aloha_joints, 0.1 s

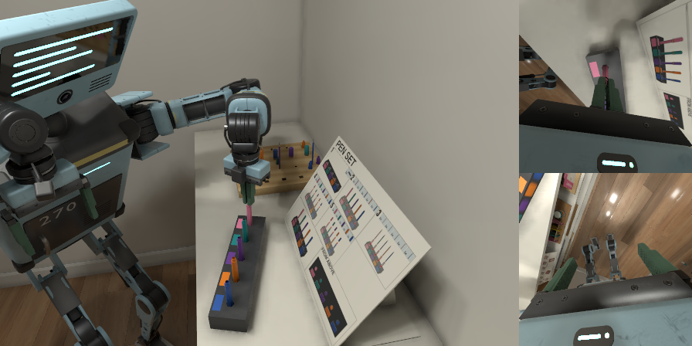R joints 150 34 -80 121 -56 99 -89, 347 -115 1065, 0 0 -100, 0 -100 0, 110. L joints 133 60 -90 116 -80 96 -28, 457 287 933, 0 -1 -100, 100 9 0, 4. Torso joints 334. Base. Camera 952 -259 1489, -54 65 -54, 79 62 -4
[2.323, 1.054, -1.569, 2.028, -1.403, 1.673, -0.496, 0.04, 2.626, 0.602, -1.397, 2.114, -0.979, 1.726, -1.545, 1.00, 0.334, 0.000, 0.000, 0.000]

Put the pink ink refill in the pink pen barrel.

[2.318, 1.055, -1.570, 2.029, -1.407, 1.670, -0.496, 0.00, 2.626, 0.602, -1.397, 2.114, -0.979, 1.726, -1.545, 1.00, 0.334, 0.000, 0.000, 0.000]
